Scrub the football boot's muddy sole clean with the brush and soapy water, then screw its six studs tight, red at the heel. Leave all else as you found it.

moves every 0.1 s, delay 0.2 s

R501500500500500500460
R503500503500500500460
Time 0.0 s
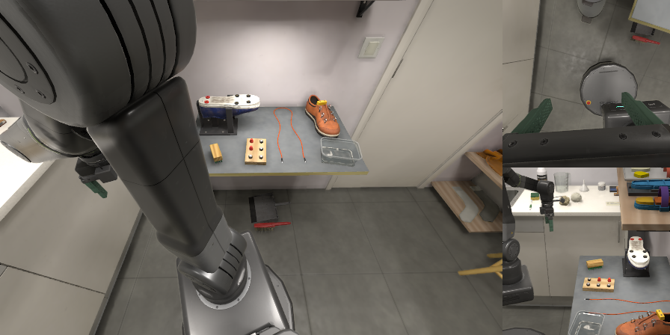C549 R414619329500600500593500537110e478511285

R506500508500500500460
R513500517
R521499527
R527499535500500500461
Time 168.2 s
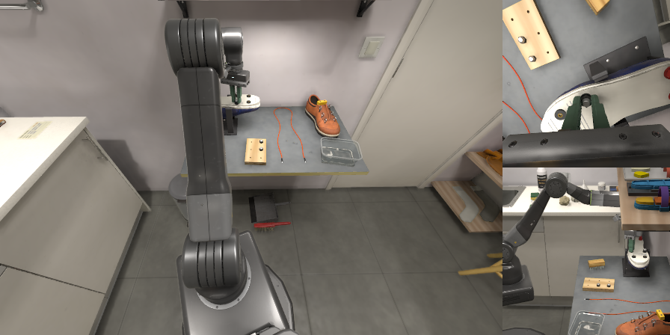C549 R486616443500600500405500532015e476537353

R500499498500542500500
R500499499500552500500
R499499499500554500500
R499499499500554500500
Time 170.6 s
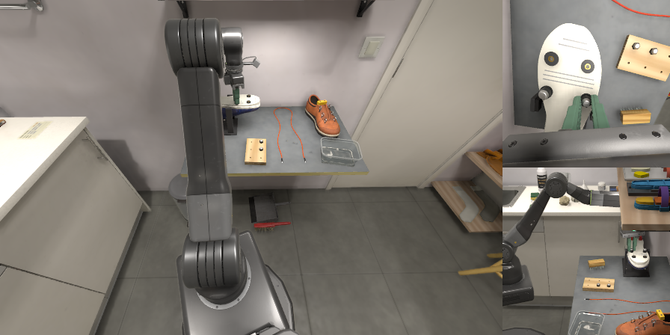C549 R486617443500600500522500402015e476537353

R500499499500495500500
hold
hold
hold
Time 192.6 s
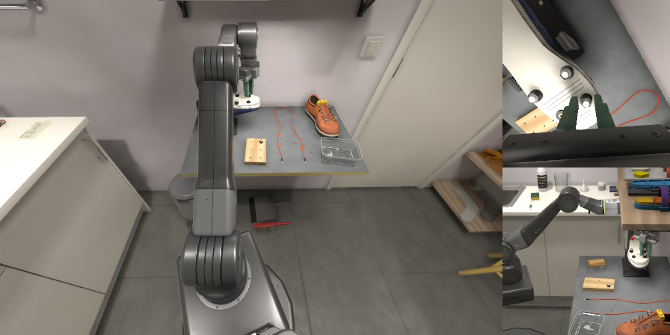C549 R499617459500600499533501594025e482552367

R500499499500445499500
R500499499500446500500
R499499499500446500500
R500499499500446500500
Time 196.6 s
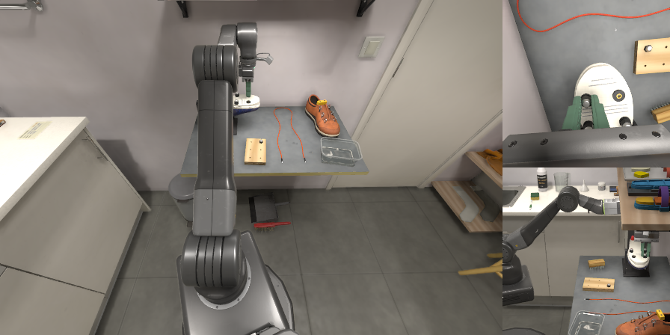C549 R499617458500600500476500403015e482552367

R499499498500542500500
R499499498500521500500
R499499499500506500500
hold
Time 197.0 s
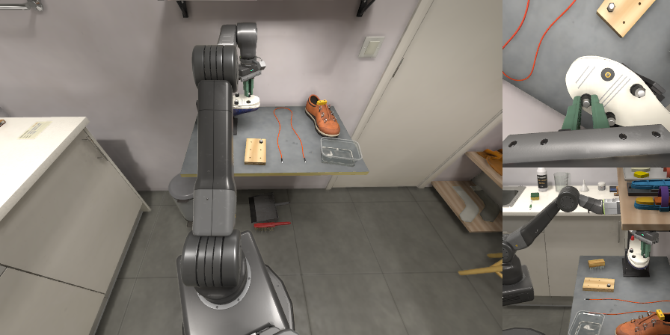C549 R499617458500600500421500439015e482552367

hold
R499499498500500500510
hold
hold
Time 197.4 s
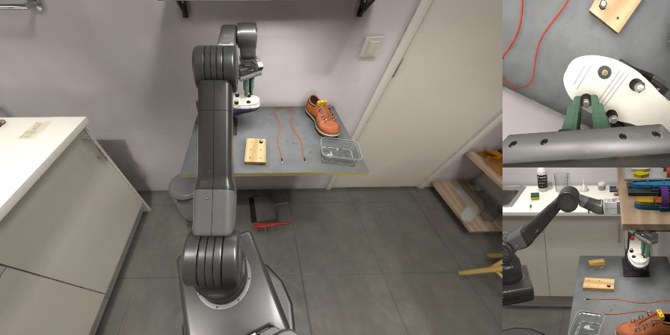C549 R499617459500600500419500441015e482552367

hold
R500499499500488500500
R500499499500466500500
R500499499500451500500
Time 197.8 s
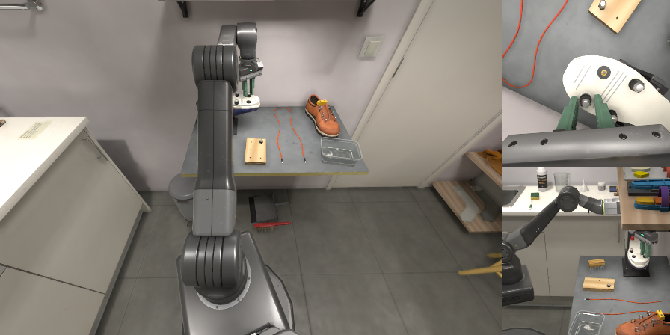C549 R499617458500600500420500439025e482552367

R500499499500447500500
R499499499500446500500
R499499498500445500500
R499499498500446500500
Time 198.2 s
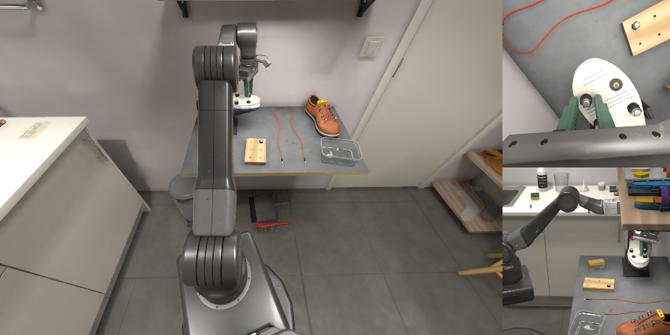C549 R499617459500600500478500402025e482552367

R500499499500446500500
R500499499500446500500
R499499499500446500500
R499498498500446500500
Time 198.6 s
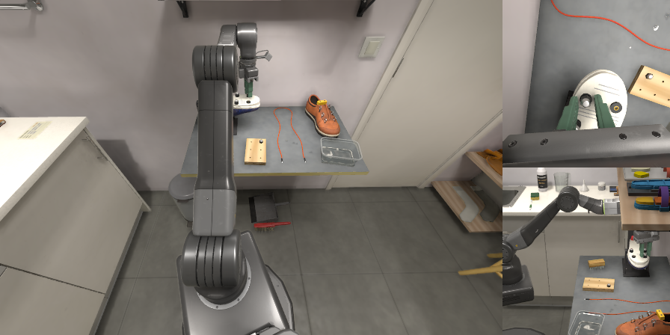C549 R499617459500600500556500417025e482552367

R499499498500445500500
R500499498500445500500
R500499499500446500500
R499499499500446500500
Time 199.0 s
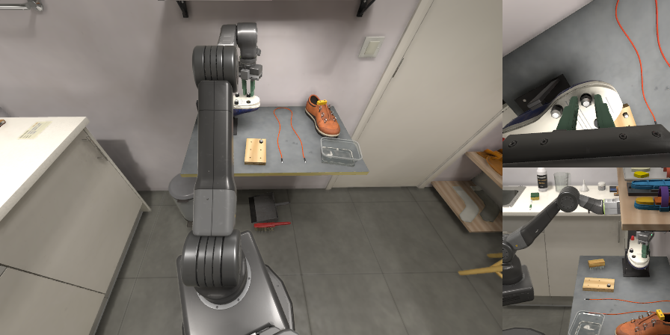C549 R499617458500600500599500483025e482552367

R499499499500446500500
R499499498500446500500
R500499498500446500500
R500498499500446500500
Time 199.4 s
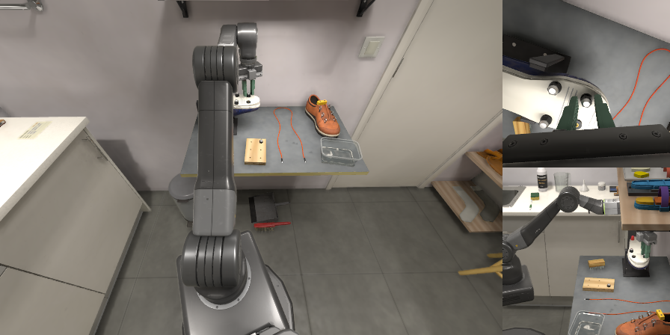C549 R499617459500600500581500559025e482552367

R500498499500446500500
R499499499501446500500
R499499498501446500500
R499499498500445500500
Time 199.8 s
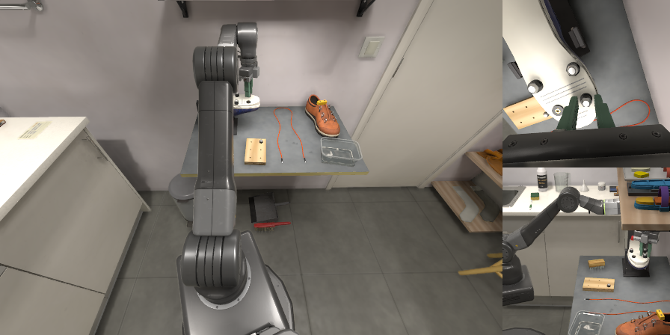C549 R499617459500600499513501599025e482552367

R499499499500445500500
R499499499500446500500
R500499499500446500500
R500499499500458500500
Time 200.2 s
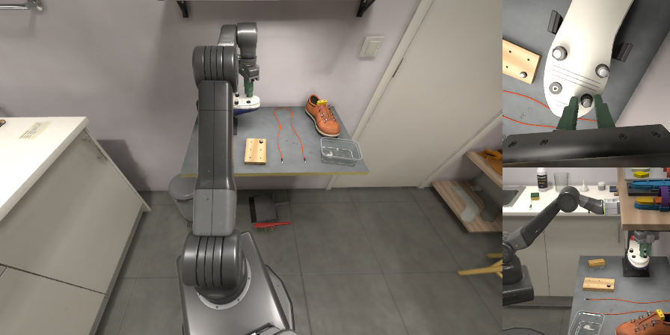C549 R499617459500600500437500578025e482552367

R500499499500479500500
hold
hold
R499499498501501500475
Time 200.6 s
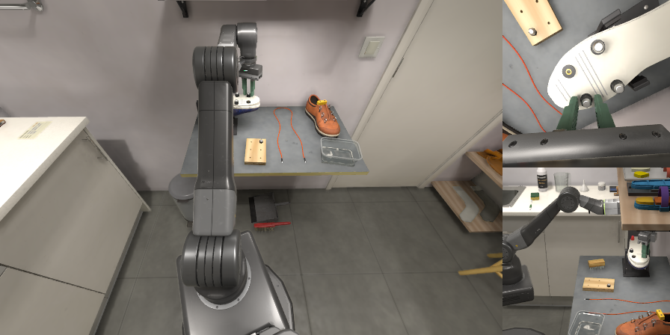C549 R499617459500600499408500539025e482553368

hold
hold
hold
hold
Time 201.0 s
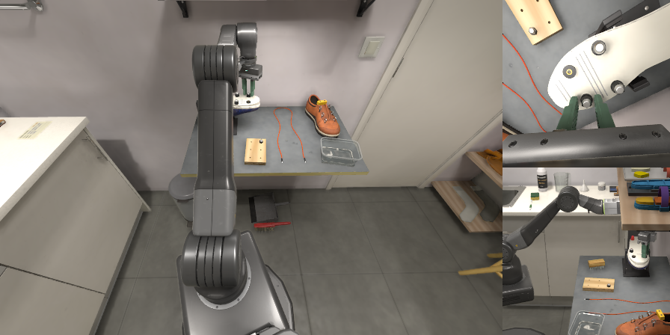C549 R499616458500600500408500540025e482552367

hold
R500499499500512500500
R500499499500533500500
R500499499500548500500
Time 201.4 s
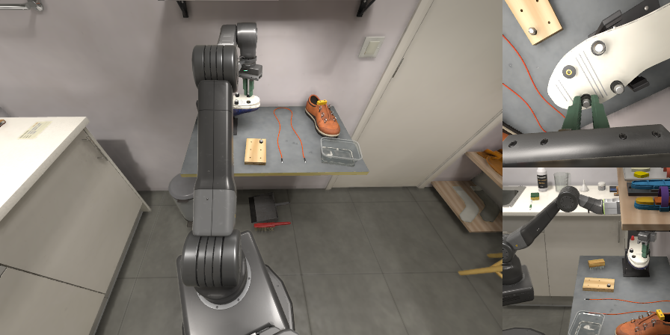C549 R499617458500600500409500542015e482552367

R500499499500553500500
R500499499500553500500
R500499499500553500500
R500499498500554500500
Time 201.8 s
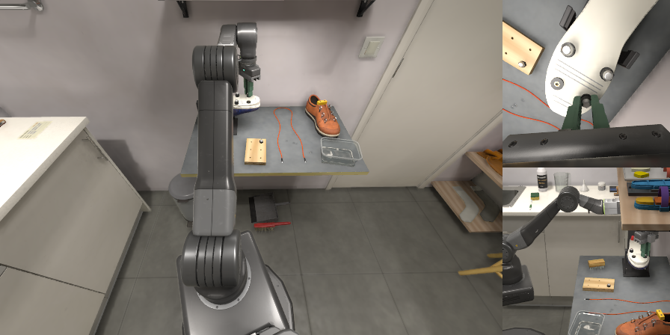C549 R499617459500600500457500590015e482552367

R500499498500554500500
R500499498500553500500
R500499498500553500500
R500499498500554500500
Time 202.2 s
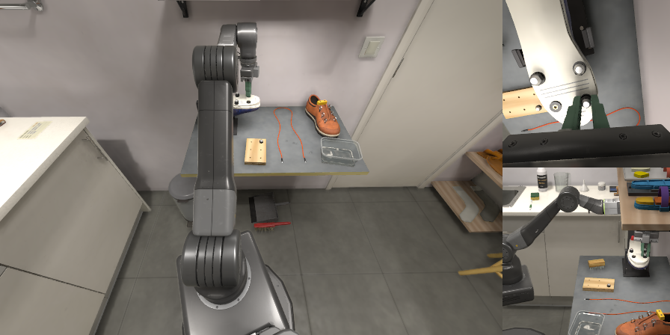C549 R499617459500600500534500594015e482552367

R500499498500554500500
R500499498500554500500
R500499498500553500500
R500499498500553500500
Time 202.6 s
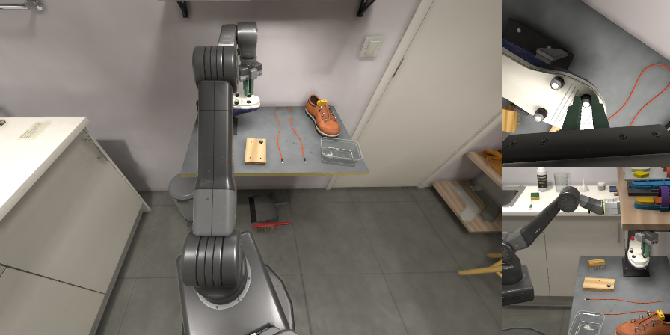C549 R499617459500600500591500541015e482552367

R499499498500554500500
R499499498500554500500
R499499498500553500500
R499499498500553500500
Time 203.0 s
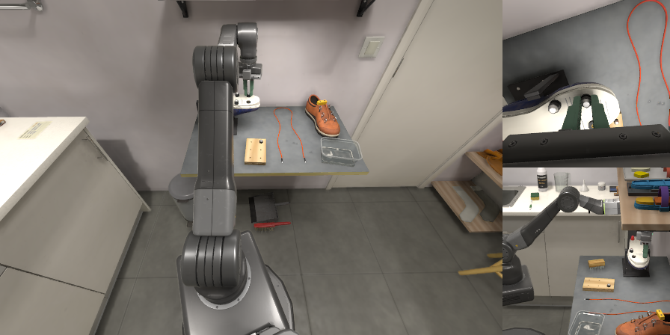C549 R499617459500600500593500464015e482552367

R499499498500554500500
R499499498500546500500
R499499498500533500500
R499499498500524500500
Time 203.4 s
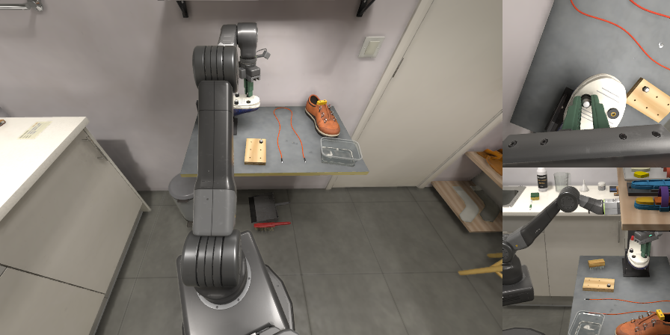C549 R499617459500600500541500409015e482552367

R499499498500521500500
R499499498500520500500
R499499498500521500500
R500499499500494500500
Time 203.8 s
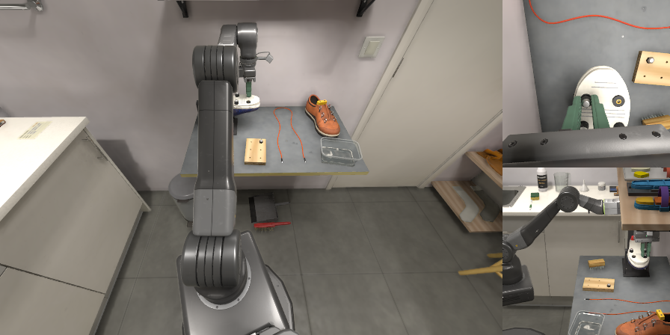C549 R499617459500600500507500400015e482552367

hold
hold
hold
hold
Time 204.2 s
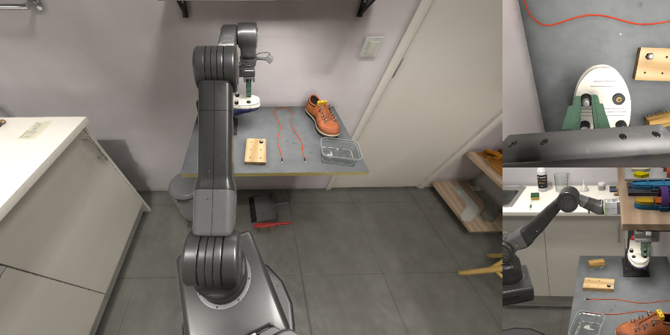C549 R499617459500600500508500400015e482552367

R499499498500501500516
hold
hold
hold
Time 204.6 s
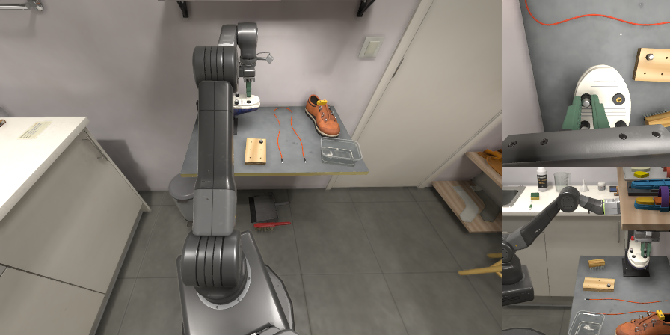C549 R499617459500600500508500400015e482552367

hold
R500499499
R500496499
R500490499500499500500
